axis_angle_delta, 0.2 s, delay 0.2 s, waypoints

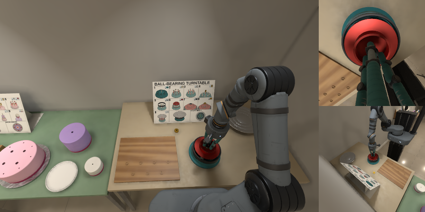R 425 -123 116, 0 1 -100, -2 -100 -1, 28. Base. Camera 20 166 877, 68 -2 -73, -3 -100 0

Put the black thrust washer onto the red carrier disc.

position: 0.0 0.0 -1.0; rotation: 0.87 -0.45 -0.21 0.1; gripper: 1.9
base: 0.0 0.0 0.0
